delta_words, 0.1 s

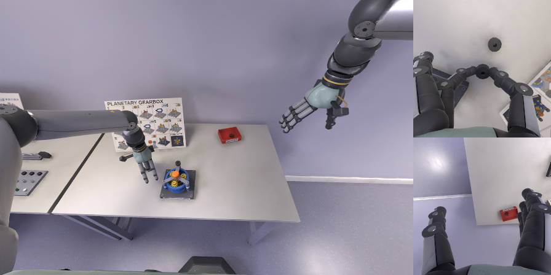R 337 348 384, 0 100 0, -100 0 2, 126, tips 0 -75 145, 23 74 147, 0 74 147, -23 74 147. L -300 683 439, 0 100 0, -40 0 92, 19, tips 0 21 145, 23 -85 142, 0 -16 146, -23 -89 140. Base. Camera 745, 0 73 68, 100 0 0

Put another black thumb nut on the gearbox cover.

R right 0 tipaway 0i500500500m500500500 L right 21 up 43 near 12 cw 4 close 15t500491497i500505503m500513495r500499499 B500500500
